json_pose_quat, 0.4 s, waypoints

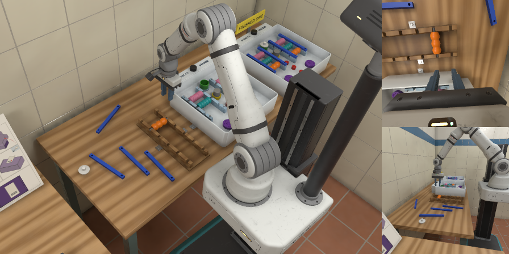R -21 -528 134, 0 0 -100, 8 -100 0, 30. Base. Camera 712 370 1255, -47 -47 -75, -76 65 7
{"arm": {"position": [-0.021, -0.528, 0.134], "rotation": [0.000, -0.999, -0.038, 0.000], "gripper": 0.030}, "base": [0.000, 0.000, 0.000]}

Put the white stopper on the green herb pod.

{"arm": {"position": [0.133, -0.516, 0.134], "rotation": [0.000, -0.999, -0.038, -0.002]}}
